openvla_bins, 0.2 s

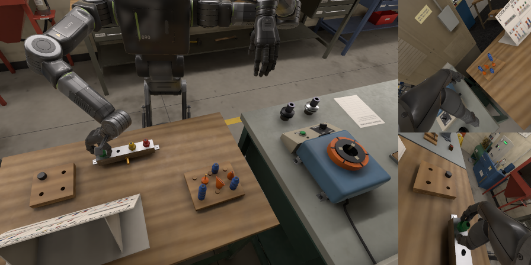R -382 80 859, -5 62 78, -97 -21 10, 34, tips 14 22 124, 24 71 125, 7 71 125, -10 40 66, -22 39 59. L 187 -239 738, -6 62 78, -7 -79 62, 96, tips 15 12 123, 21 -106 124, 4 -106 125, -13 -107 122, -28 -104 102. Base. Camera 1640, 6 -62 -78

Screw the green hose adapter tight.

127 128 128 133 79 66 91 128 128 128 128 128 128 128 128 128 128 128 128 128 128 128 128 128 128 128 128 128 255 128 128 128 128 128 128 128 128 128 128 128 128 128 128 128 128 128 128
